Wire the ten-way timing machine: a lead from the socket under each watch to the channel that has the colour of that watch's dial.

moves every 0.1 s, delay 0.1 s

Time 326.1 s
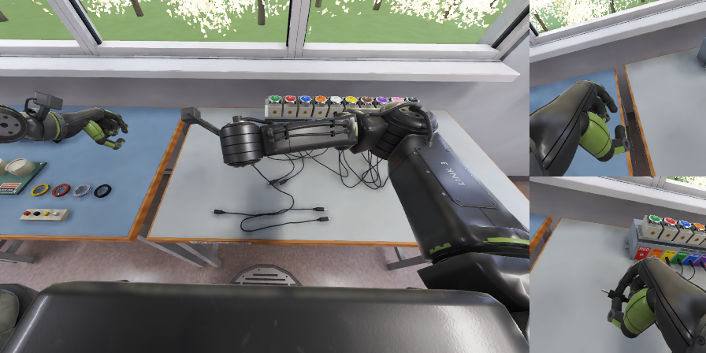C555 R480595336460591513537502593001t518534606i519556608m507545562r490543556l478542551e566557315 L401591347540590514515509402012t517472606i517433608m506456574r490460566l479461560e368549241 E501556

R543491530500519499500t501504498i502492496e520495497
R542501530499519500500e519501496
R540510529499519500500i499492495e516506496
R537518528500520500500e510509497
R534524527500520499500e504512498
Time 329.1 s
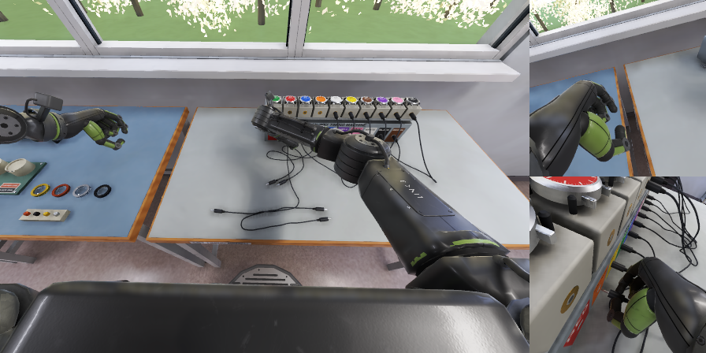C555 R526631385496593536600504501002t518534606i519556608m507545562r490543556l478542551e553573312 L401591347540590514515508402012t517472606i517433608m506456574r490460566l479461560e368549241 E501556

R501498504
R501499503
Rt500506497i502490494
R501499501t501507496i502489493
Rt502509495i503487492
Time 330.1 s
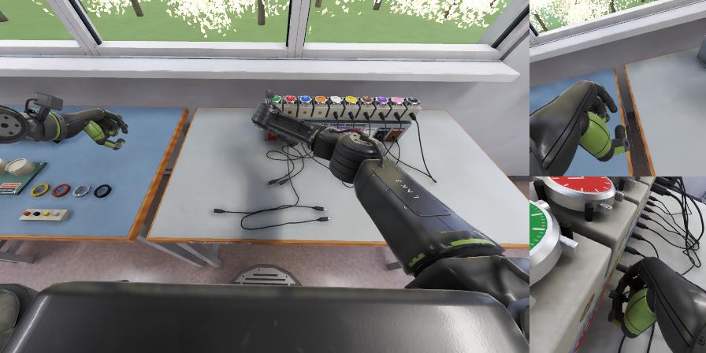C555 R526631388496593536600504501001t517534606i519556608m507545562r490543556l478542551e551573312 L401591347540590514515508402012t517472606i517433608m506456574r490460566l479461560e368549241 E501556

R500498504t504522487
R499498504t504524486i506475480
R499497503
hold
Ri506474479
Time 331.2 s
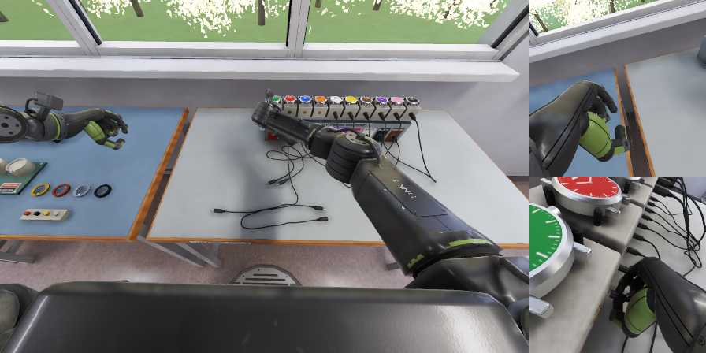C555 R526631389496593536600504501000t516536606i519556608m507545562r490543556l478542551e548573312 L401591347540590514515508402012t517472606i517433608m506456574r490460566l479461560e368549242 E501556

R499498506500504500500
R499498506500504500500
R499498506501505500500
R499499505500505500500
R499499504500504500500
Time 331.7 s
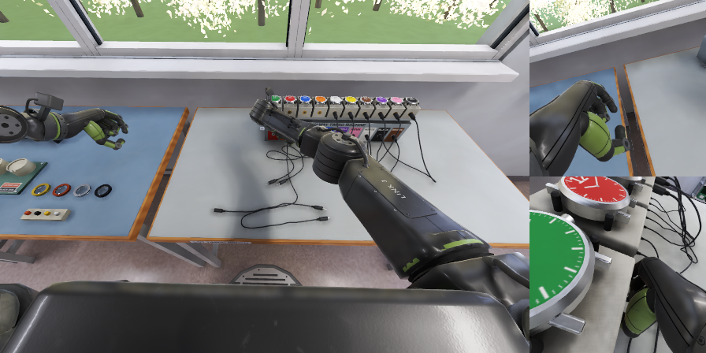C555 R526631391499593536600504493000t515536606i519556608m507545562r490543556l478542551e539571311 L401591347540590514515509402012t517472606i517433608m506456574r490460566l479461560e368549242 E501556

R500499504t508522486i507474478
R501498504t506523484i506474480
hold
hold
hold
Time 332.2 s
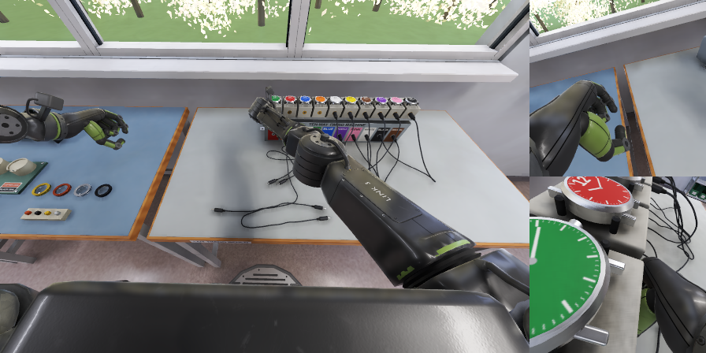C555 R526631392500593536599504489000t514536605i518557608m507545562r490543556l478542551e529570309 L401591348540590514515509402012t517472606i517433608m506456574r490460566l479461560e368549243 E501556

R501500499t506518490i505479486
R501499495t502506497i502492496
R501499495t500499500i500501500
R501498496t499497501i500503500
R500496494500498500500t499495501i499505500
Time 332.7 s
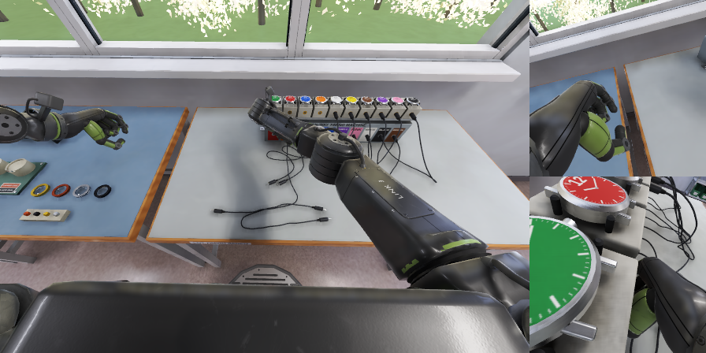C555 R525631390500593536599504489002t515535606i519558609m507545562r490543556l478542551e538571310 L401591347540590514515508402012t517472606i517433608m506456574r490460566l479461560e368549241 E501556

R501492491500496500500t500491500i498509499m500499505r500498504l500498503
R502485487500494500500t502494501i498509498m500498507r500499503l501497505
R503477484500493500500t503497500i499505499m499499508r500498507l501498506
R503469484500493500500i500501500m499500507r500500504
R502462486500495500500i500498500r500500504l500500504
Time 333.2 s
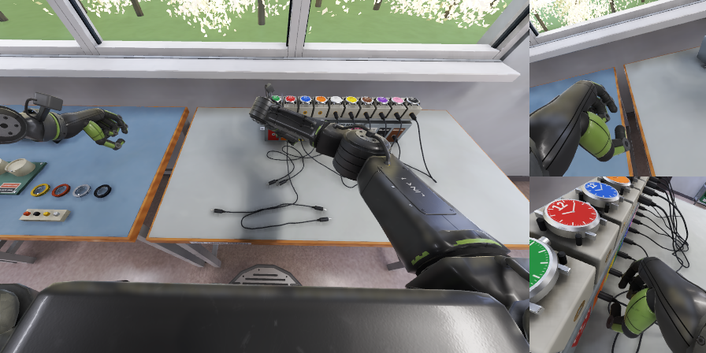C555 R526624384497593537600503499014t516527607i517568607m506544570r490541561l479539556e552571312 L401591347540590514515508402012t517472606i517433608m506456574r490460566l479461560e368549241 E501556

R500456492i500498500m500500503r500500502l500500502e512479504
R500454496500499500500r500500502l500500502e505475505
R500457499
R502464499m500500501r500500502
R502474499r500499501
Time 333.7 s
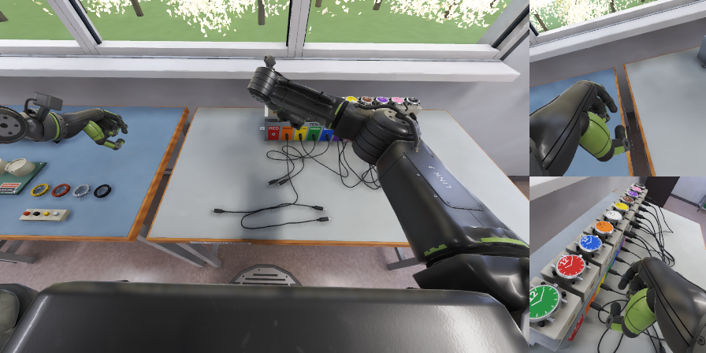C555 R526601382496593537600503503013t517527606i517566608m506544574r490541565l478539559e560561315 L401591347540590514515508402012t517472606i517433608m506456574r490460566l479461560e368549241 E501556

R502483499r500499501
R501492499
R500496499
hold
hold
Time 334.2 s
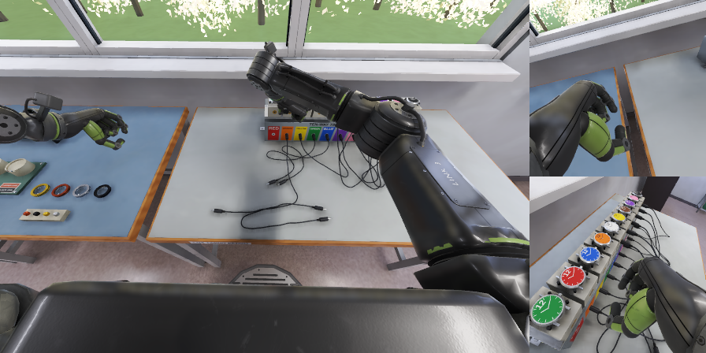C555 R525595382496593537600503503012t517527606i517566608m506543574r490540566l478540559e560557315 L401591347540590514515508402012t517472606i517433608m506456574r490460566l479461560e368549241 E501556

B500500499
B497500492
B493499478
B489499461
B486499447
B482499437
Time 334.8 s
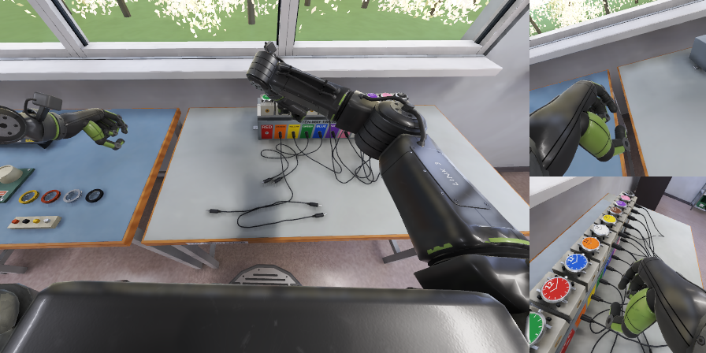C555 R526595381496593536600503502012t517527606i517566608m506543574r490540566l478540559e561557314 L401591347541590514515508402012t517472606i517433608m506456574r490460566l479461560e368549240 E501556

B480498432
B480498430
B481499431
B482499437
B485499447
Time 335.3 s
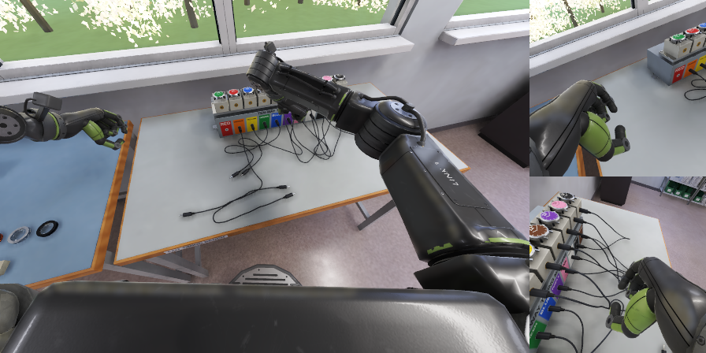C555 R525595382496593537600504502012t517527606i517566608m506543574r490540566l478540559e560557315 L401590347540590514515509402012t517472606i517433608m506456574r490460566l479461560e368549241 E501556

B489499459
B493499474
hold
hold
hold
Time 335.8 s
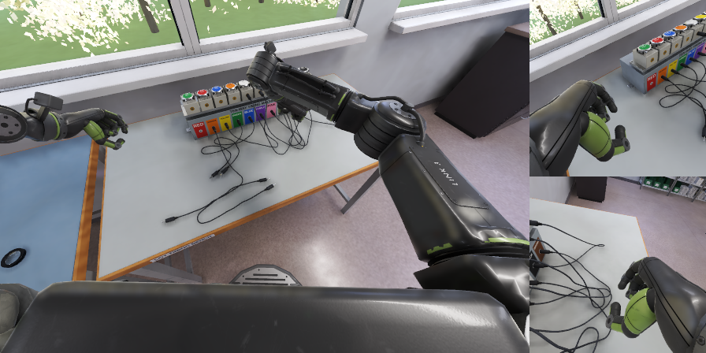C555 R525595382496593537600504502012t517527606i517566608m506543574r490540566l478540559e560557315 L401591347540590514515508402012t517472606i517433608m506456574r490460566l479461560e368549242 E501556

hold
hold
Ri500501500 L503498498t500502500i500499500
R505498497500498500500 L507498499t498513503i498488502
R508496495500495500500 L514499499500499500500t497517509i498485508
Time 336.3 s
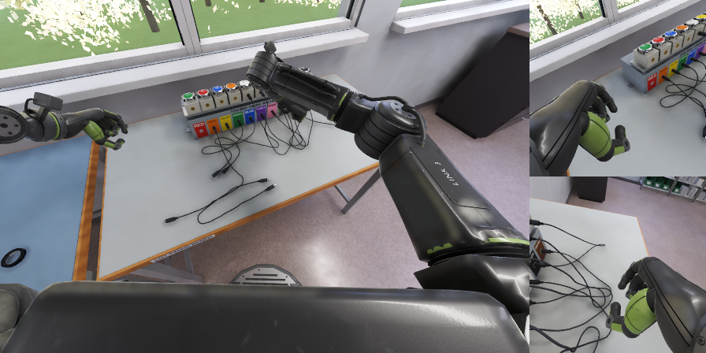C555 R526595382496593537600503502012t517527606i517566608m506543574r490540566l478540559e560557315 L401591347540590514515508402013t517472606i517433608m506456574r490460566l479461560e368549241 E501556

R515494493501492499500e525494498 L526499499t497515508i498486508
R522492490501488499500i500499500e536490496 L538499499499498500500i499492506
R529491486501485499500e546489492 L548500499499497500500t500504502
R532491484501483499500 L554500499499497500500
R534492483501482499500 L556501499499497500500
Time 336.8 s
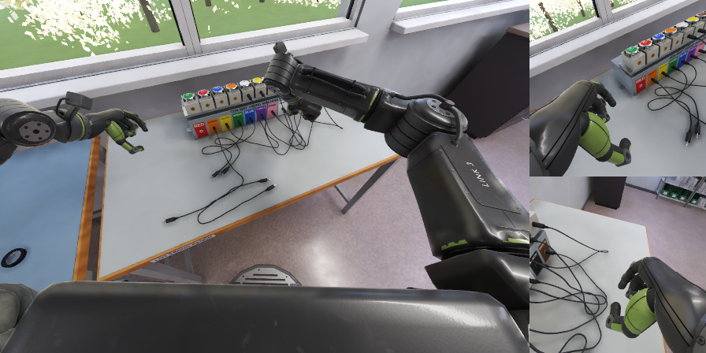C555 R534592378491592537598502520013t517527606i517567608m506544574r490540566l478540559e577554313 L417591347540590514518507402039t514490615i515416616m506456574r490460566l479461560e368550246 E501556

R534491483501482499500 L555501499500496500500
R535493483501482499500 L555503499500496500500e511508541
R536494483501482499500 L555503499499496500500
R538495482501482499500 L555504498499496500500
R539497481501482500500 L555507497499496499500
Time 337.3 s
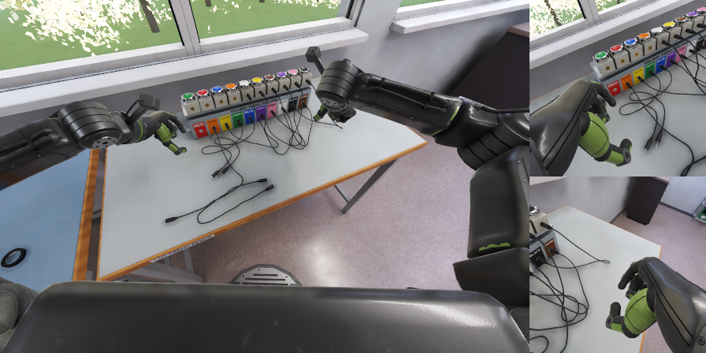C555 R552589369481592534586498551013t517527606i517566608m506544574r490540566l478540559e604552300 L445593347539591516525506403040t515491616i515416617m506456574r490460566l479461560e373556266 E501556

R539497481501482500500 L554507496499495499500
R540497480502482500500 L554509495499495500500e538514551
R540498480502482500500 L553510493499495500500e542513548
R541499479502482500500 L552512491499495500500e547514544
R542501479502482500500 L550516488499494500500
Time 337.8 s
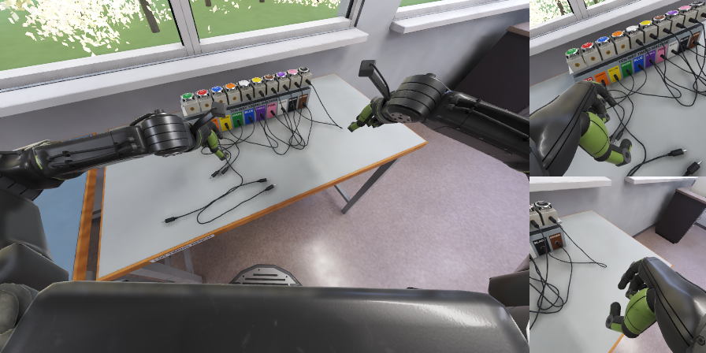C555 R572588359471591529564496577013t517527606i517566608m506544574r490540566l478540559e626553274 L474597345539591517533504406040t515491616i515416617m506456574r490460566l479461560e389564292 E501556

R543501479502482500500 L548519486499494499500
R543502479502482500500 L544523482499494499500
R543503479502482500500 L539527478498493499500e548523517
R539503481502483500500 L531533475498492499500e542524510
R534503483502486500500 L523536475499493499500
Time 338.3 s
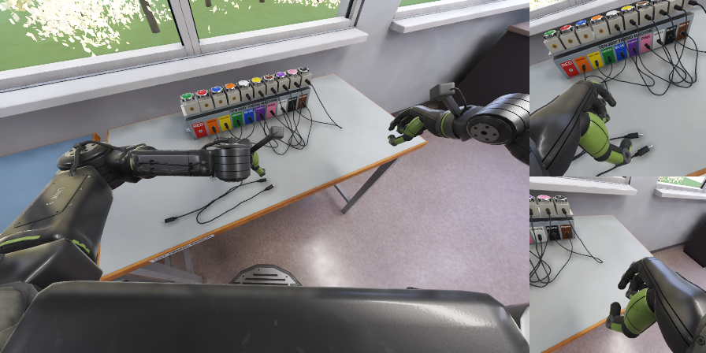C555 R594590348463591521536493593013t517527606i517566608m506544574r490540566l478540559e635551244 L499609337537591519544501410040t515491616i515416617m506456574r490460566l479461560e415575307 E501556

R523502488501490500500 L515536478499494499500
R514500492501493500500 L508533483499495499500
R505499496 L503525489
L500516494500499500500
L499507497
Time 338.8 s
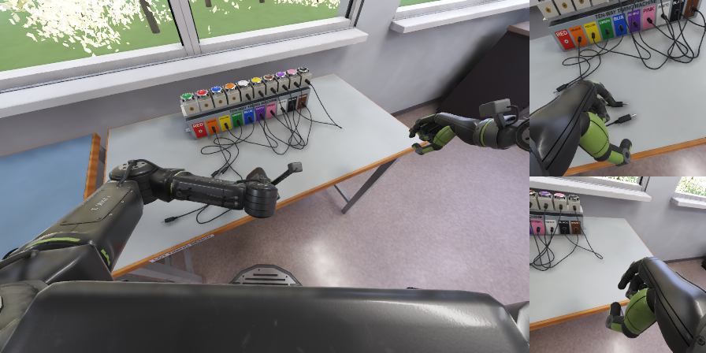C555 R606591342460590517520491598013t517527606i517566608m506544574r490540566l478540559e635549235 L507627327537590521553499415040t515491616i515416617m506456574r490460566l479461560e427588306 E501556

L499502499
R499499499 Le501496502
hold
hold
hold
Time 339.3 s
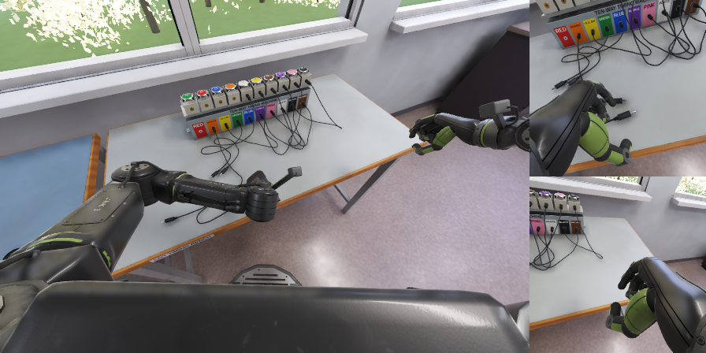C555 R606591342460590517520491598013t517527606i517566608m506544574r490540566l478540559e635549235 L507629327537591522553499415040t515491616i515416617m506456574r490460566l479461560e427589306 E501556

hold
R498499499 L498499499
R496499499 L496499499
hold
R498498499
hold
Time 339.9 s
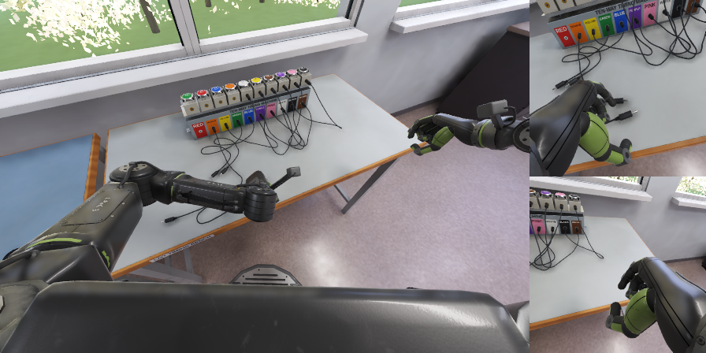C555 R606591342460590517520491598013t517527606i517566608m506544574r490540566l478540559e635549236 L506629327537591522553499415040t515491616i515416617m506456574r490460566l479461560e426589305 E501556

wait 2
L500500500
L501501500
L501503500
L502504500
L502504500
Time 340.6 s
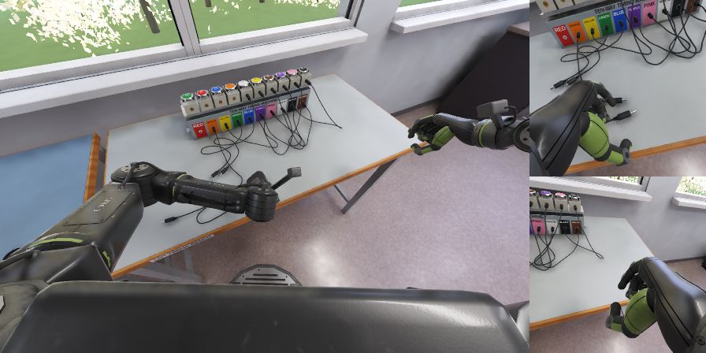C555 R606591342460590517520491598013t517527606i517566608m506544574r490540566l478540559e635549236 L507630327536591522553499415040t515491616i515416617m506456574r490460566l479461560e427589305 E501556

L502503500499500500500
L502503500
L501503500
L500504500
L499504500
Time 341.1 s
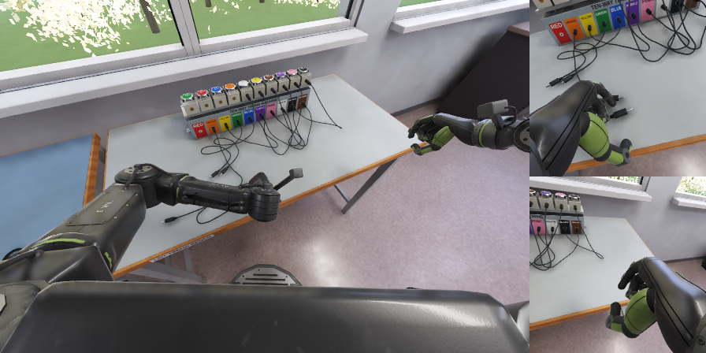C555 R606591342460590517520491598013t517527606i517566608m506544574r490540566l478540559e635549236 L508633328536591521553498415040t515491616i515416617m506456574r490460566l479461560e428590305 E501556

L499504499
L499504499
L499505499
L499505499
L499505499
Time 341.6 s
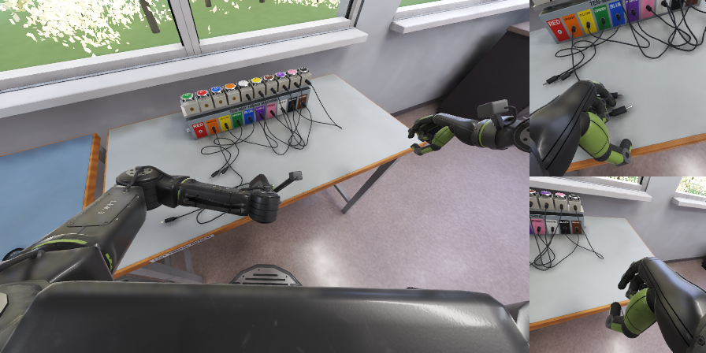C555 R606591342460590517520491598013t517527606i517566608m506544574r490540566l478540559e635549236 L508636328536591521553498415040t515491616i515416617m506456574r490460566l479461560e428591304 E501556

L499504499
L499504499
L499504499
L499499499
hold
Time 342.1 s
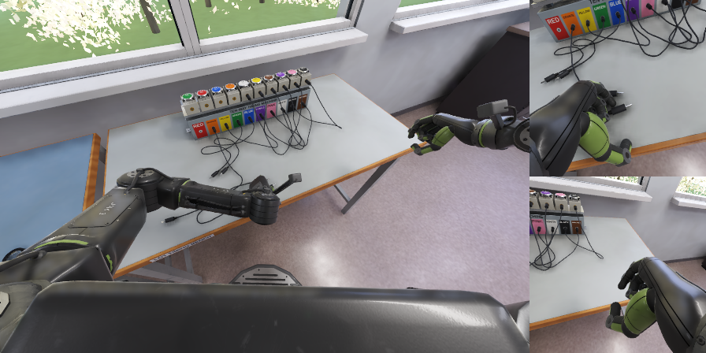C555 R606591342460590517520491598013t517527606i517566608m506544574r490540566l478540559e635549236 L508637328536591521553498415040t515491616i515416616m506456574r490460566l479461560e428592304 E501556

hold
hold
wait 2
L501501499t501493493i501509491
L502504498t502487491i502512491
L502505499
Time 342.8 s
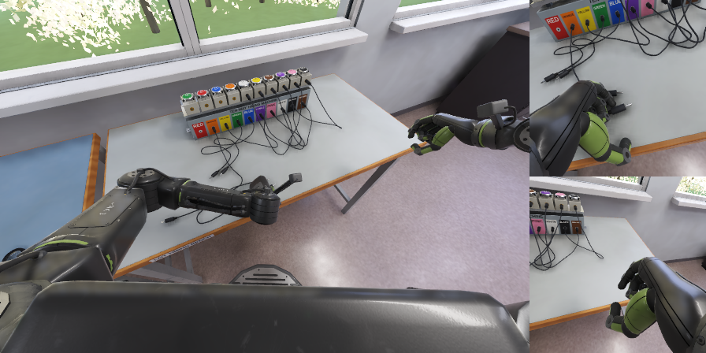C555 R606591342460590517520491598013t517527606i517566608m506544574r490540566l478540559e635549236 L508638328536591521553498415033t515487613i515421612m506456574r490460566l479461560e428592303 E501556

L501503499t501491496i501508498
L500502499t501490499i501512500
L499502500t501492499i501512500
Li501507500
L498501501t500494500i500505500
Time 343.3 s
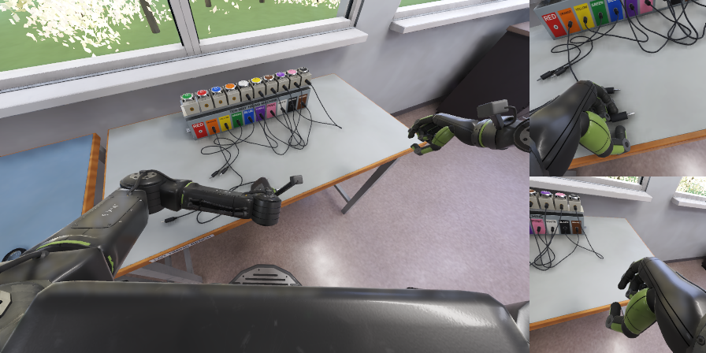C555 R606591342460590517520491598013t517527606i517566608m506544574r490540566l478540559e635549236 L509640328536591521553498415009t517472607i518438608m506456574r490460566l479461560e429594303 E501556

L498501501t500495500i500503500
L498501501t500501500i501502499
L498501502t500497497i501509496m500500498r500500498l500499498
L497501502t501491494i503514493m500500497r500500497l500500497
L497500502t501486493i503516492m500500497l501500497
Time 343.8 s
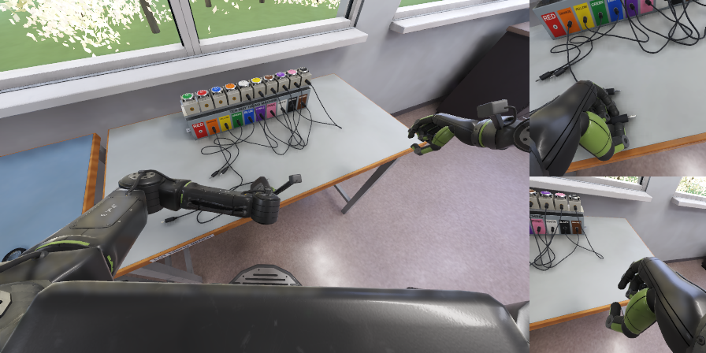C555 R606591342460590517520491598013t517527606i517566608m506544574r490540566l478540559e635549236 L509640329536591521553498415003t518468605i519444606m506456573r490460565l479461559e428594303 E501556

Lt501489494i502512494m500500497r500500497l501500497
L498500500t501488493i503513493m500500497r500500497
Lt500489494i502512493m500500497l500500498
Lt500492495i501511494m500500497r500500497l500500498
Lt500490494i503512493m500500497l500500498
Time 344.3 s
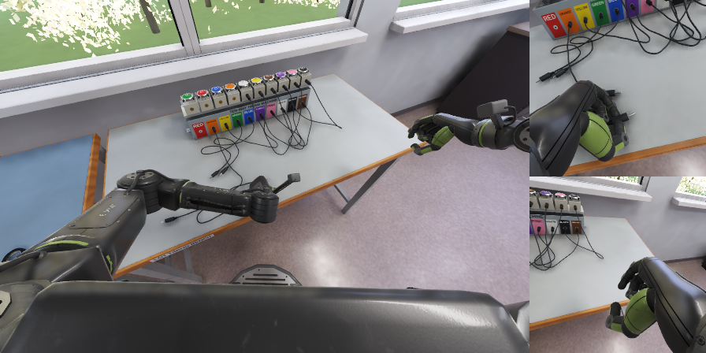C555 R606591342460590517520491598013t517527606i517566608m506544574r490540566l478540559e635549236 L508640330536591521553498415001t519466606i519445607m506456568r490460561l479461555e427593303 E501556

Lt500489493i502514492m500500497r500499497l500499498
Li502514491m500500497l500499498
Lr500499498
L500499499m500499498l500499499
L500493499
L500485500t500491494i503512493r499499499l500499499
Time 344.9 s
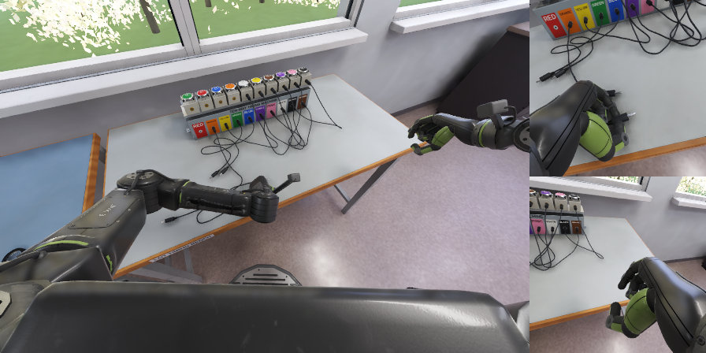C555 R606591342460590517520491598013t517527606i517566608m506544574r490540566l478540559e635549236 L508640330536591521553498415001t519466606i519445607m506456564r490459557l479460552e427593303 E501556

L499473502499498498500t499495496i502508495m500499499l500499499e501489507
L497463505496496497500t499498498i501505497e500484510
L494456510493493495500r500499499e498483509
L492454514491491494500i501506497e497483508
L489454518490489492500r500499499e496484507
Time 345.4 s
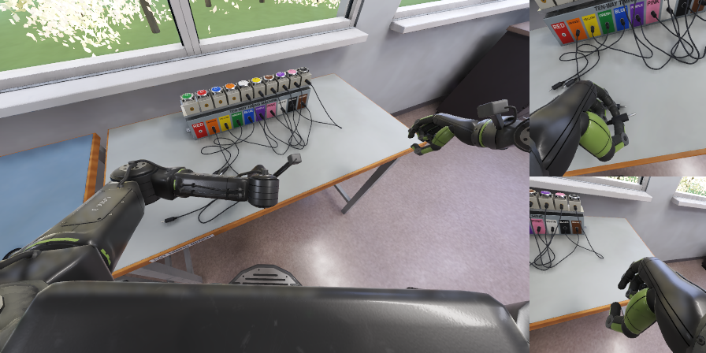C555 R606591342460590517520491598013t517527606i517566608m506544574r490540566l478540559e635549236 L507625332539590518558491419002t519466606i519444607m506455562r490458556l478458551e427587306 E501556

L486458520489487491500e494483507
L483461522489487490500e489477507
L481464522490487490500e485469507
L478468523491486490500e483469505
L476471524491485490500e484479501
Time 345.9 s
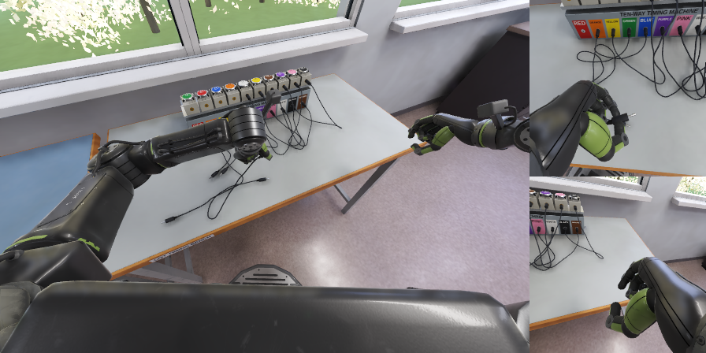C555 R606591342460590517520491598013t517527606i517566608m506544574r490540566l478540559e635549235 L500604343551586510571466438002t519466606i519444607m506455562r490457556l478458551e421576310 E501556

L473474526492485489500
L471478526494485490500
L468484526495484491500
L465489526496483491500
L463495526497482493500
